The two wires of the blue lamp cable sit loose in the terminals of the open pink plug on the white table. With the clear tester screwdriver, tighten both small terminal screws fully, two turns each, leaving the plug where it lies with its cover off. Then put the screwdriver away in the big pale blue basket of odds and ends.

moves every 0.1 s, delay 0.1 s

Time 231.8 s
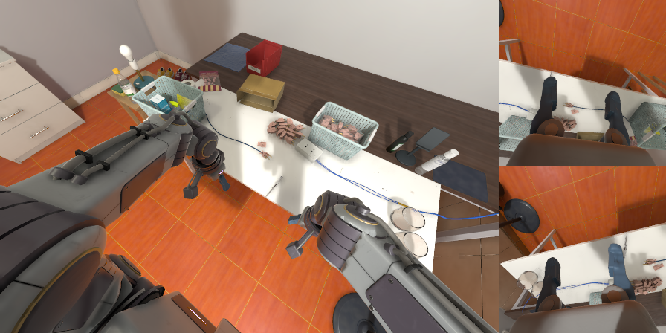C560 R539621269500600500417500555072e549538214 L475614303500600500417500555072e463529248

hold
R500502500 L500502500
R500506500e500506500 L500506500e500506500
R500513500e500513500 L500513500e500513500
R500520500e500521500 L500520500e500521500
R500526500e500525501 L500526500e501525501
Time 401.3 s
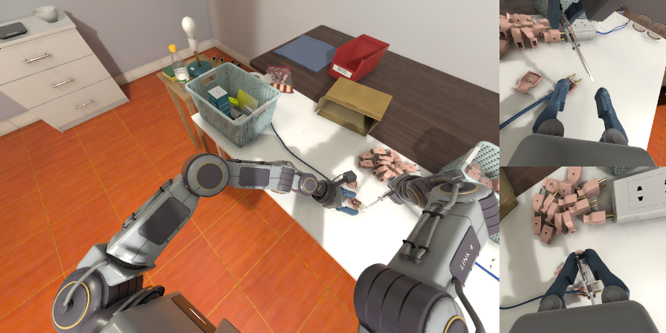C560 R610618297542583538554511417005e546566235 L579626287590538481479500402040e476578290

R493500484496524499500e485478494
R490501483496524499500e487482495
R488502483496524500500e490487496
R486501483496524500500e491490497
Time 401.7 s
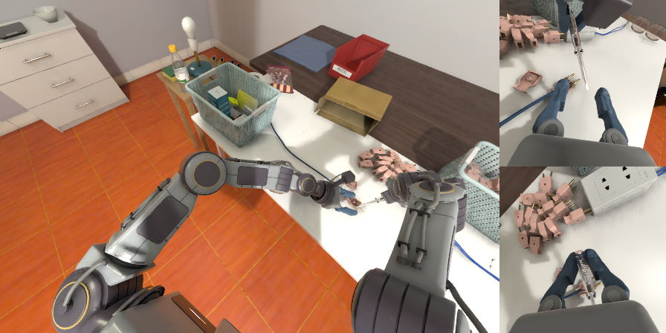C560 R608618292551583521528507404005e541560234 L579625287590538481479500402040e475577290

R485501483496524500500e493493497
R483501483496524499500e494497499
R482502484496523499500e495501501
R483501486496520500500e497503502
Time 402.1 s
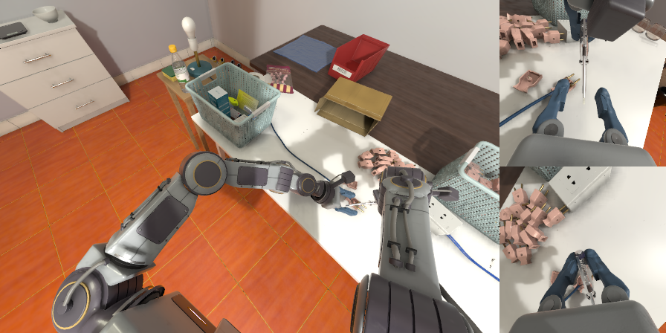C560 R603619286555583502500503400005e538557233 L579625287590538480479500402040e475577290

R486500490497515500500e498503502
R491500494498509500500e500503502 L500500500
hold
hold
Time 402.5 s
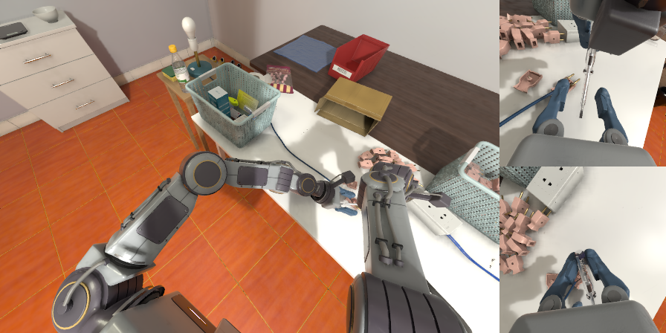C560 R599619283555583490483500401005e537558233 L579625287590538480479500402040e475577290

hold
hold
L500499499500500500482
L500498498500500500476
L500497498
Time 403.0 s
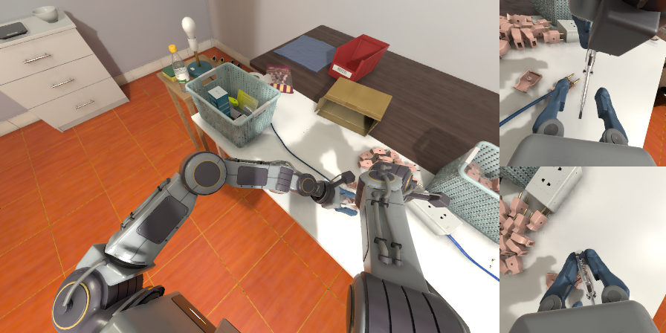C560 R599619282555583490483499402005e537558234 L579625287590538480479500402040e475577290

hold
hold
hold
hold
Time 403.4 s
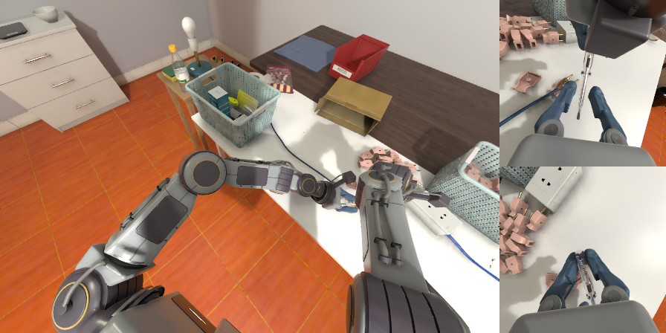C560 R599619282555583490483499402005e537558234 L579624286590538480479500402016e474577290

L500501500500500500484
hold
hold
hold
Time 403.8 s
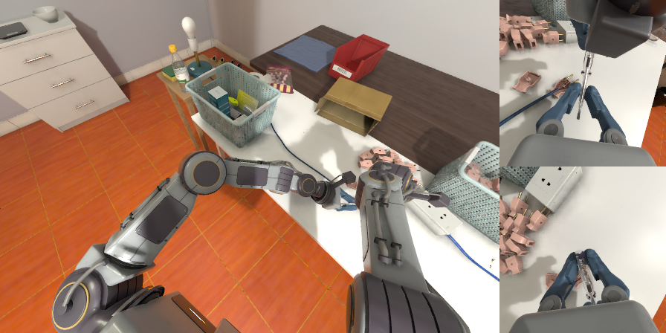C560 R599619282555583490483499402005e537558234 L579625286590538480479500402005e474577290

hold
hold
hold
R500500500
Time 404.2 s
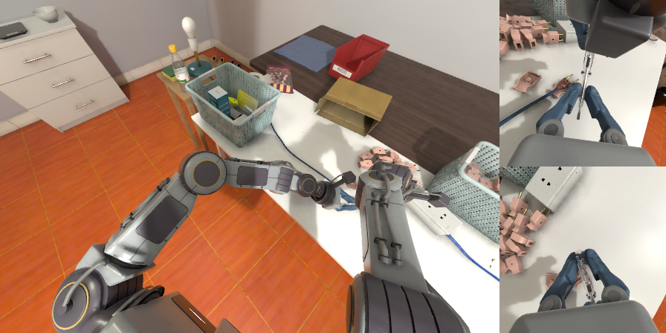C560 R599619282555583490483499402005e537558234 L579625286590538480479500402004e475577290

hold
hold
R500500500500501500521
hold
hold
R500500500500500500500
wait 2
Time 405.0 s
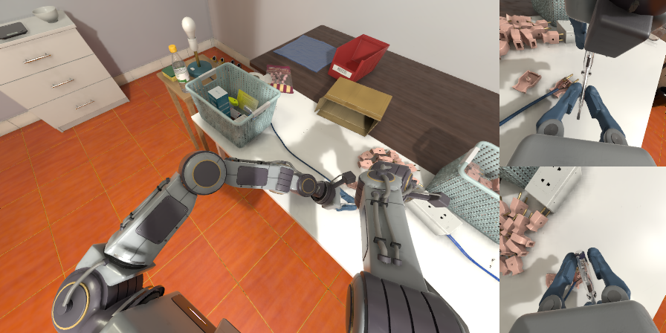C560 R599619282555583489482499402019e537558234 L579625286590538480479500402004e475577290

hold
hold
R500501500502499500500
R499501501505497500500
R498501502510494500500
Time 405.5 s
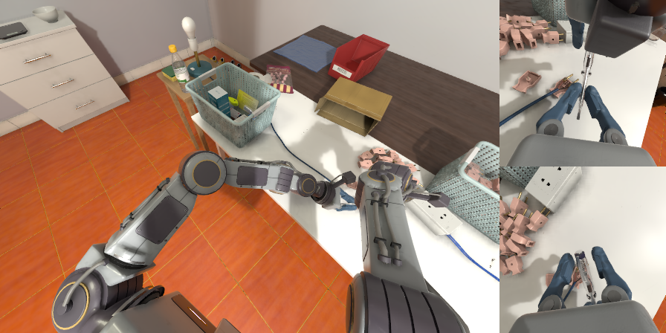C560 R599619283555583490482500402027e537558233 L579625286590538480479500402004e474577290

R497500504514492501500e508475483
R495501504517490501500e514472478
R494500505519489501500e517472475
R493500505520488500500e516475475
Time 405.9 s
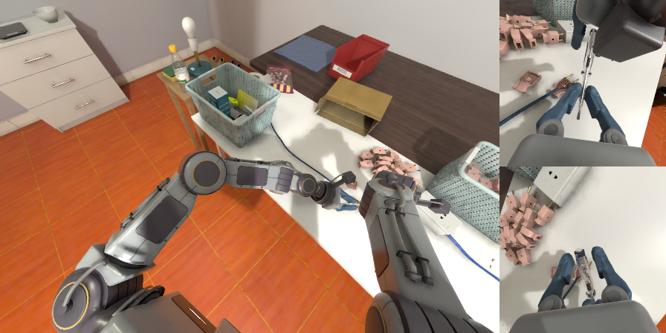C560 R598619284554584507491514401027e539551229 L579625286590538480479500402004e475577290

R493500505520488500500
R493500504520489501500
R493500504520489501500
R494500503520489501500
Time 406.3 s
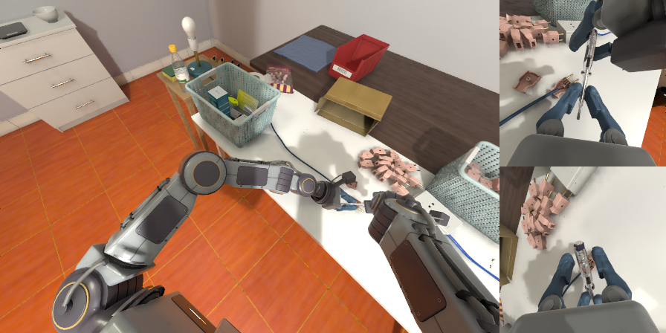C560 R595619285552579533504537407027e544543221 L579625286590538480479500402004e475577290

R493500503520488501500
R493500503519488501500
R494500503519488501500
R494500503520489501492
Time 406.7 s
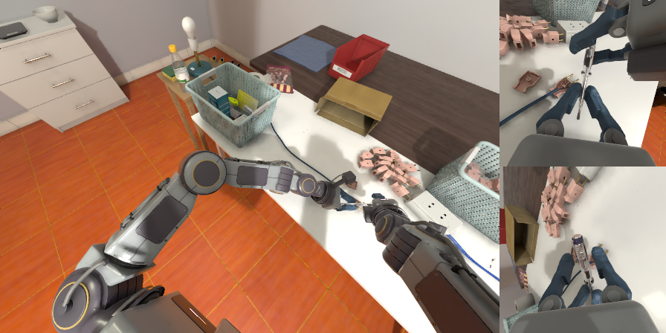C560 R593619286545569557516557420027e550540214 L579625286590538480479500402004e474577290

R494500502520489501500
R494500502518490501500
R496499501515491500500
R498499501510494500500
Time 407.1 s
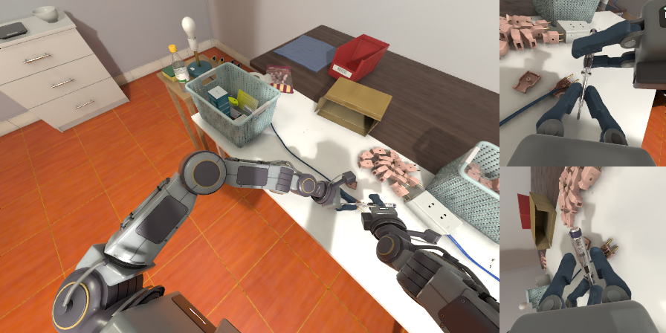C560 R591619287535554577524574437019e558541210 L579625286590538480479500402004e474577290

R499500500506497500500
hold
hold
R500500500
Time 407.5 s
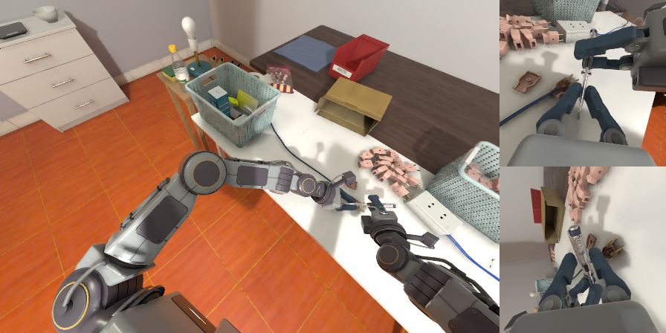C560 R590619287531546583527579446019e562543209 L579625286590538480479500402004e474577290

hold
R500500500500501500500
R500501498501502501500
R500501498502503501481
R500501498
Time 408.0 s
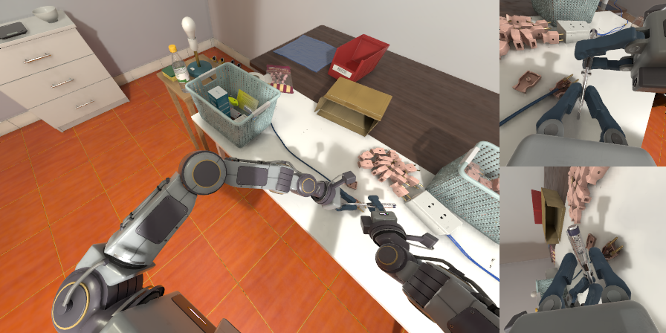C560 R590619287532546583526580446019e562543209 L579625286590538480479500402004e474577290

hold
hold
hold
L500500500
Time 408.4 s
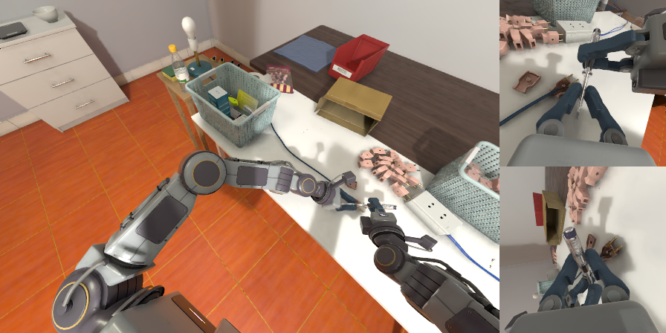C560 R590620287533545583525581447007e562543209 L579625286590538480479500402004e474577290

hold
hold
hold
hold
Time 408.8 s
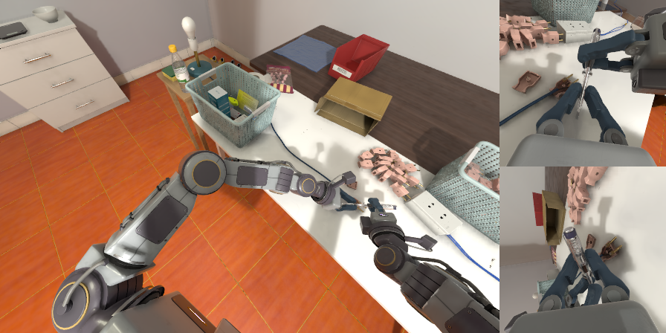C560 R590620287533545583525581446006e562543209 L579625286590538480479500402004e474577290

L500500500500500500536
hold
hold
hold
hold
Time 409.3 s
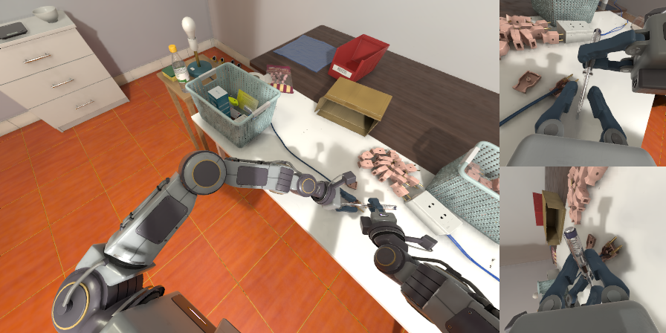C560 R590620287533545583525581447006e562543209 L579625286590538480479500402020e474577290

hold
hold
hold
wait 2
B500500495
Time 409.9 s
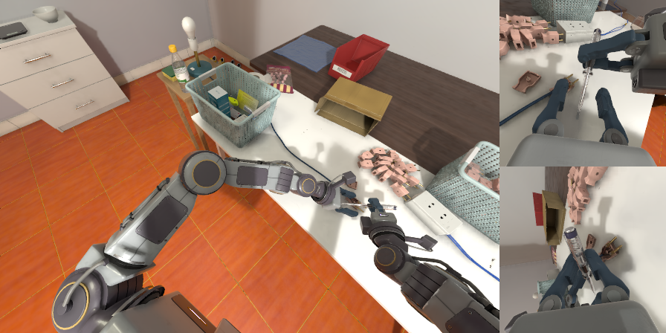C560 R590620287533545583525581447006e562543209 L579625286590538480479500402042e474577290

B500501482
B500502463
B500503448
B500503440
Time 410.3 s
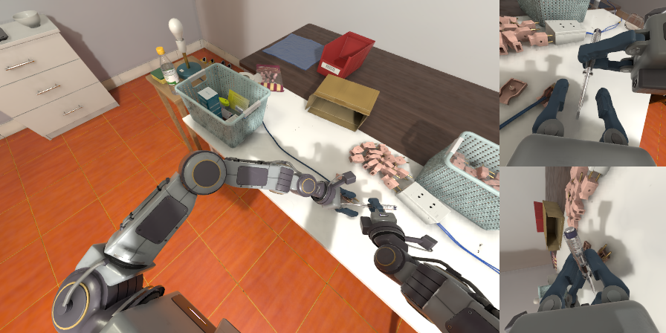C560 R594621288534545583524581446006e565544212 L582626288590538479477500403042e477578293

R500500499 B501503441
B501503450
B500502466
R499500501 B500500485
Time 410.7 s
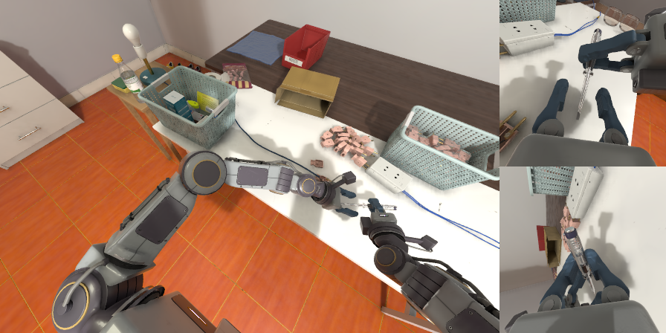C560 R594617292533545583525581447006e566540215 L583622291590538480479500402042e477574295

hold
hold
hold
hold
